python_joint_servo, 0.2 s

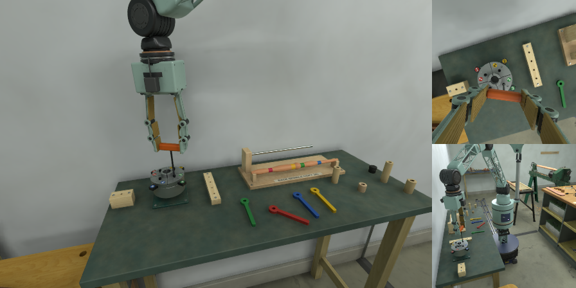R joints 37 38 80 0 62 78, 726 -520 1071, 0 0 -100, -91 42 0, 73. Torso joints 75. Base. Camera 699 93 1325, -17 -90 -40, -98 21 -4
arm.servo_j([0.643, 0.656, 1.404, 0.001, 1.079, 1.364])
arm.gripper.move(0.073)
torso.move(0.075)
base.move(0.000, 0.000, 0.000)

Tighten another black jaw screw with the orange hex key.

arm.servo_j([0.642, 0.657, 1.405, 0.000, 1.077, 1.714])
arm.gripper.move(0.064)
